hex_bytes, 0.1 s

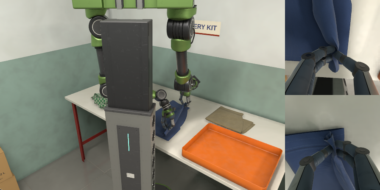R 328 861 1606, 0 100 0, 74 0 -67, 1, tips 0 -6 146, 12 13 146, -12 13 147. L 154 851 1256, 0 100 0, 74 0 -68, 0, tips 0 10 144, 12 -3 146, -12 -4 147. Base. Camera 1704, -1 43 90, 100 2 0

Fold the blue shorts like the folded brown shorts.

804801810800800800FFF80080080080080080080080080080381082E800800800FFF800800800800800800800800800800800800
